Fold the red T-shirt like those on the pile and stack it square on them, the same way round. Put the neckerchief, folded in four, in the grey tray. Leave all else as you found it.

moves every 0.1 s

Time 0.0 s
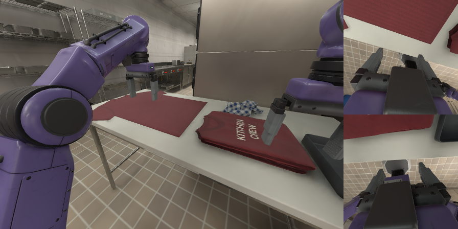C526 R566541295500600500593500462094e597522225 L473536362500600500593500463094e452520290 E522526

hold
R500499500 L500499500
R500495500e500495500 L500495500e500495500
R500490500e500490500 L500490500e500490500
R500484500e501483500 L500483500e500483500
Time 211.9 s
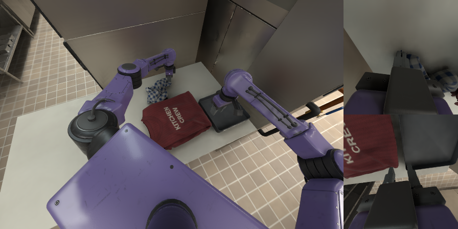C562 R560630323500600500591500542037e605581252 L497667414500600500505500400002e457588344 E536562

L497484499
L495470498
L493461495
L492454494
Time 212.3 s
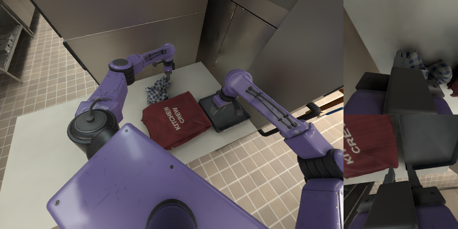C562 R560630323500600500591500542037e605581252 L495657412500600501506501400002e451584344 E536562

L491452493e474483501
L491453494500501500500e474482498
L489454494502501500500e472483497
L488454494503500500500e471481495
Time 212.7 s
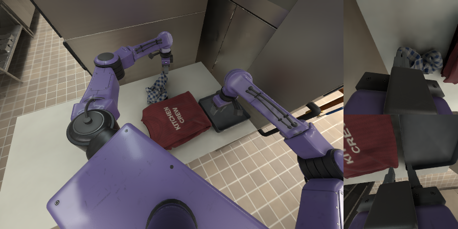C562 R560630323500600500591500542037e604581252 L492641410500600502505502400002e441577344 E536562

L487454492504500499500e470483494
L487454491504500499500e472484493
L487455490504500499500e473486491
L486455490504500499500e474486491
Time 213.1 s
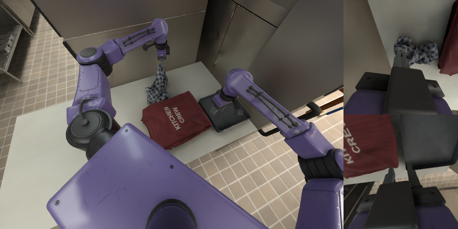C562 R560630323500600500591500542037e605581252 L487625407502600508505507400002e431571342 E536562

L486455490504500499500e477487491
L485455490505500499500e478490491
L486455490505500500500e480491490
L486455490506500500500
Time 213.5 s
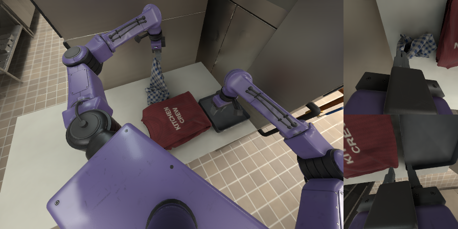C562 R560630323500600500591500542037e605581252 L482610404503599514505514401002e423568338 E536562

L486455490506500500500
L485455490507500500500
L485456489507500500500
L485456489507500499500
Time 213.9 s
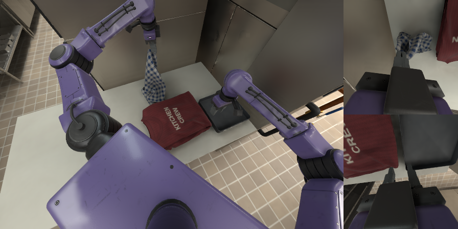C562 R560631323500600500591500542037e604581252 L477595400503598522505522403002e416565335 E536562

L485456489507500499500
L485456488507500500500
L486456488507500500500
L486456488508500500500
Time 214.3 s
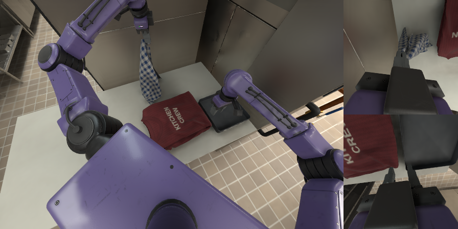C562 R560631323500600500591500542037e605581252 L472579396504595530505530405002e412562331 E536562

L486455488508499500500
L485455488508499501500
L485455487508500501500
L485456487508500501500
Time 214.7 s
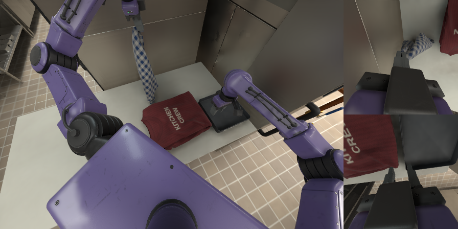C562 R560631323500600500591500542037e605581252 L467564392503592540506539408002e409560329 E536562

L485457487508500501500
L486459487507499502500
L487463489506499502500
L490470491505499501500
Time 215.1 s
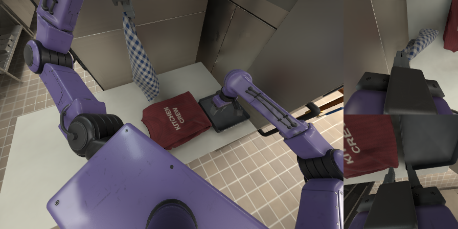C562 R560630323500600500591500542037e605581252 L462550388502588547506547412002e408557328 E536562

L492478493504500501500e501498500
L495487496
hold
L500498500
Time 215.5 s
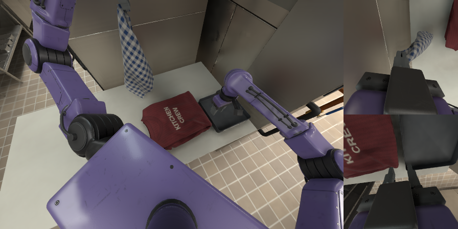C562 R560630323500600500591500542037e605581252 L460545387501587549505549413002e409556328 E536562

hold
hold
hold
hold
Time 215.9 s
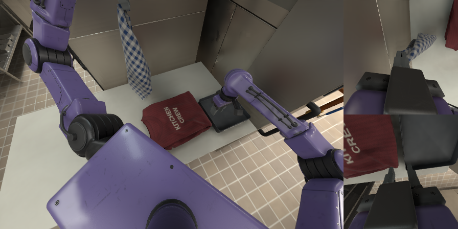C562 R560630323500600500591500542037e605581252 L460545387501587549505549413002e409556328 E536562

hold
hold
hold
hold
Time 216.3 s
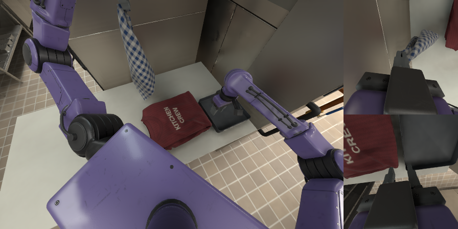C562 R560630323500600500591500542037e605581252 L460545387501587549505549413002e409556328 E536562

hold
hold
hold
hold
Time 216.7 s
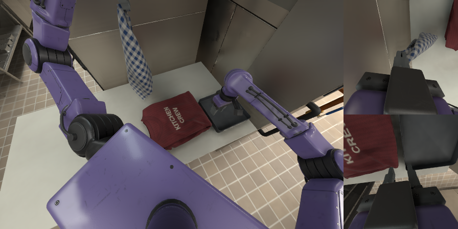C562 R560630323500600500591500542037e605581252 L460545387501587549505549413002e409556328 E536562

hold
hold
hold
hold
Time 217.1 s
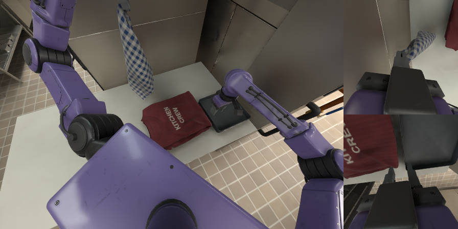C562 R560630323500600500591500542037e605581252 L460545387501587549505549413002e409556328 E536562

hold
hold
hold
hold
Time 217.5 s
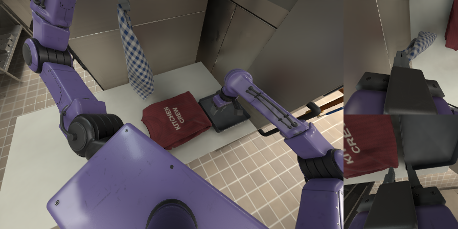C562 R560630323500600500591500542037e605581252 L460545387501587549505549413002e409556328 E536562

hold
hold
hold
hold
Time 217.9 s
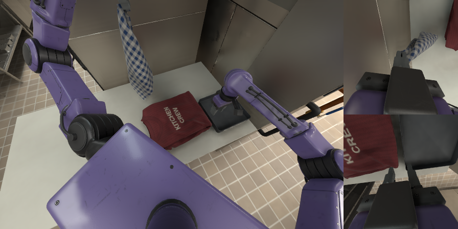C562 R560630323500600500591500542037e605581252 L460545387501587549505549413002e409556328 E536562

hold
hold
hold
hold
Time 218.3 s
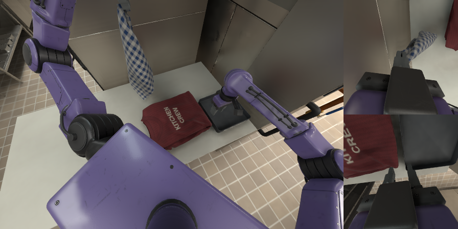C562 R560630323500600500591500542037e605581252 L460545387501587549505549413002e409556328 E536562

hold
hold
hold
hold
hold
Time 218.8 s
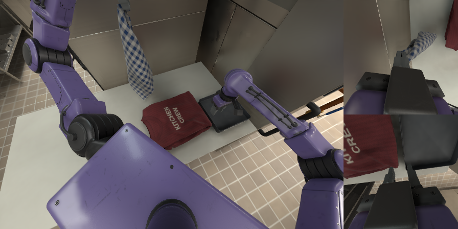C562 R560630323500600500591500542037e605581252 L460545387501587549505549413002e409556328 E536562

hold
hold
hold
hold
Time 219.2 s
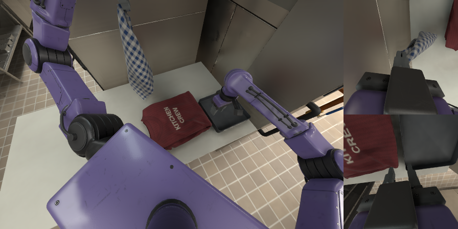C562 R560630323500600500591500542037e605581252 L460545387501587549505549413002e409556328 E536562

hold
hold
hold
hold
B498500501
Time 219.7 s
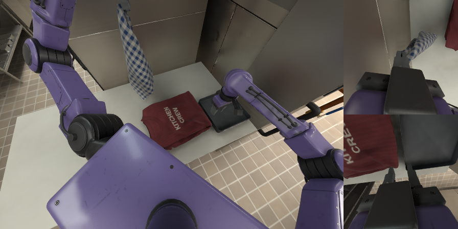C562 R560630323500600500591500542037e605581252 L460545387501587549505549413002e409556328 E536562

B492500504
B481500509
B469500515
L496498495501500499500 B458499521
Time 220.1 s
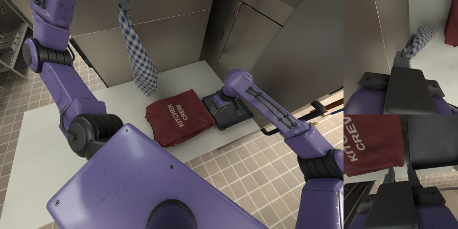C562 R559631323499600499591501542037e605580252 L460545386501587549505549413002e410556329 E536562

R496497496 L494497494 B449499526
B441498529
B435498531
B431498533
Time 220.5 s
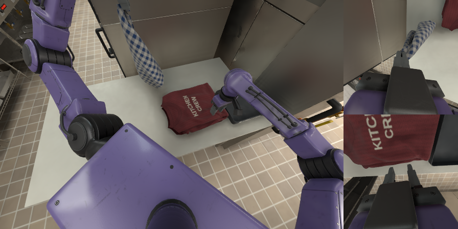C562 R560630323500600500591500542037e607581253 L460545386502587550505549413002e412556331 E536562

B429498533
R500499499 B429498534
B430498534
B434498532
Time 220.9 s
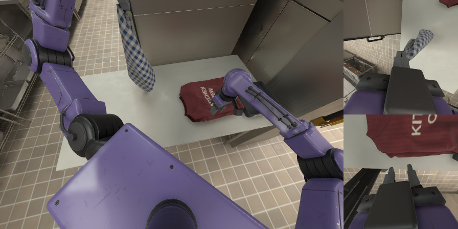C562 R560630323500600500591500542037e607581254 L460545387502587550505550413002e412556332 E536562

B440498529
B448498525
R502501501500500500500 B457499519
B467499514
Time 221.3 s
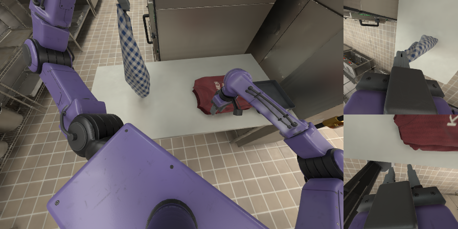C562 R560630323500600500591500542037e606581254 L460545387502587550505550413002e411556330 E536562

R503501501 L505501502 B479499509
L504501503 B490500505
R503502502
hold
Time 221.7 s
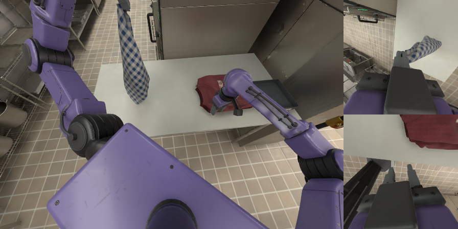C562 R560630323500600500591500542037e605580252 L460545387502587550505550413002e409556328 E536562

hold
hold
hold
hold
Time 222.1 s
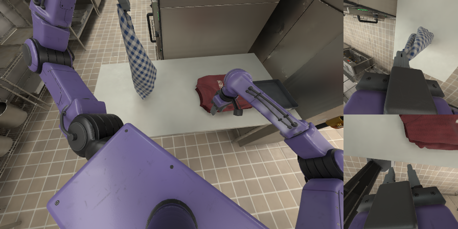C562 R560630323500600500591500542037e605581252 L460545387502587550505550413002e409556328 E536562

L501500500
hold
hold
hold
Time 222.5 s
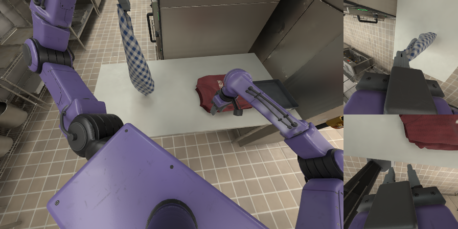C562 R560630323500600500591500542037e604580252 L460545387501587550505550413002e408556328 E536562

hold
hold
R502500499
R510499492500499500500
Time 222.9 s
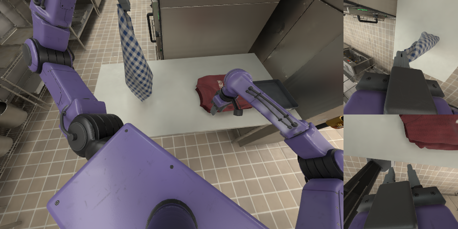C562 R560630323500600500591500542037e605580252 L460545387502587550505550413002e409556328 E536562

R520497483500498500500
R533495472500497500500e527500469
R544493463500496500500e532499459
R550493458500496500500e533501451
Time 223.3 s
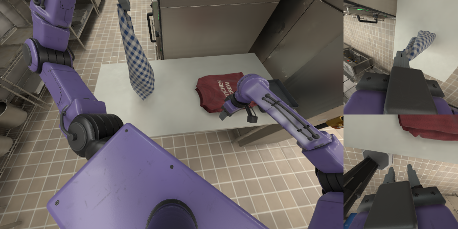C562 R572628313500600501589500545037e613580243 L460545387502587550505550413002e409556328 E536562

R552492457500495500500e531498447
R551493457499495500500e526499447
R551492457499495500500e522497446
R551492456499495500500e518497444
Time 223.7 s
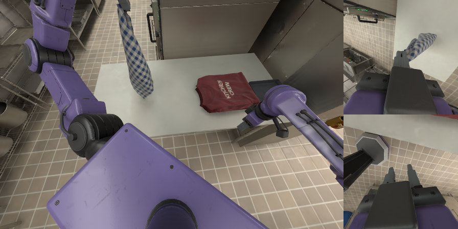C562 R589626299500600501587500550037e622580224 L460545387502587550505550413002e408556328 E536562

R551492457499496500500e514496445
R549493459499496499500e510495448
R544494463499496499500e506495454
R536495470
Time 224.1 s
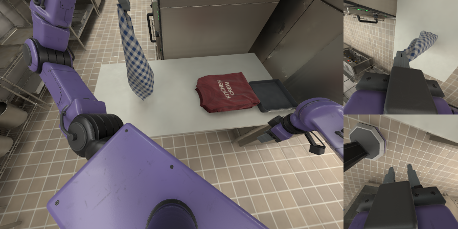C562 R605623285500600501584500554037e626578206 L460545387502587550505550413002e408556328 E536562

R527496478499498500500
R516498487
hold
hold
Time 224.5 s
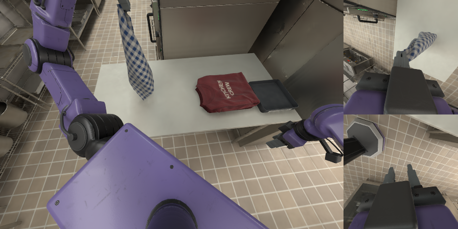C562 R611623281500600500583500555037e627577199 L460545387502587550505550413002e408556328 E536562

hold
hold
hold
L501500500 B500500501
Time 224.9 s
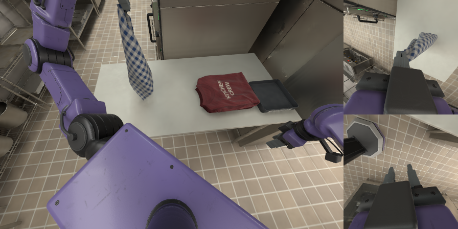C562 R611623281500600500583500555037e627577199 L460545387502587550505550413002e408556328 E536562

R499500500500499500500 B500500502
R499500501 L502500499 B501500503
R498500503 L502500499 B501500505
R499500504 L503500499500501500500 B502500507
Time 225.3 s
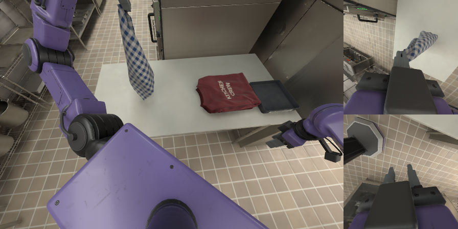C562 R610623281500600500583500556037e626577199 L461545386502587550505550413002e409556328 E536562

R498500504500499500500 L504500500 B502500508
R498500503 L505499499500502500500 B502500509
R498500503 L507499500 B502500510
R499500502 L509499499500502500500 B503500512
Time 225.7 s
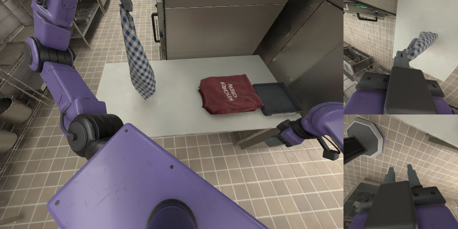C562 R610623282500600500582500557037e626577200 L463545386502587550504550413002e410556329 E536562

R499499502500499500500 L510500499500502500500 B503500513
R499500503 L512500500500503500500 B503500514
R499500503 L514500499500503500500 B503500515
R498500503 L515500499500503500500 B504500516
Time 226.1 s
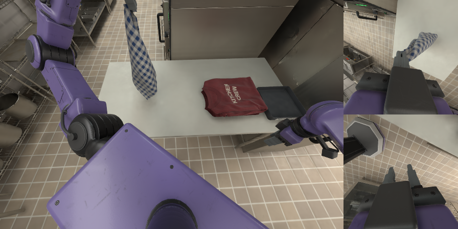C562 R609623283500600500582500558037e626577201 L467545386504587549501549413002e411555330 E536562

L517500499500503500500 B504500517
R499500502501499500500 L518500499500503500500 B505500518
R499500502 L519499499500504499500 B505500519
R499500503500499500500 L520500498500504499500 B505500520
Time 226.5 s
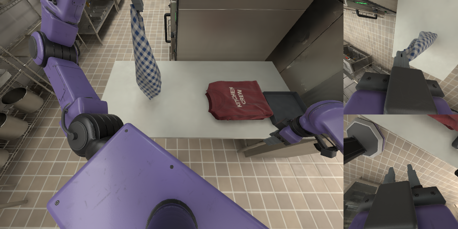C562 R609623284500600500581500558037e627577202 L472545386506587549498549413002e413554331 E536562

R498500503 L521500498500505500500 B505500521
L521500497501504500500 B505500522
R498500502500499500500 L523500497501505500500 B505500523
R499500502 L525499497500505500500 B505500524
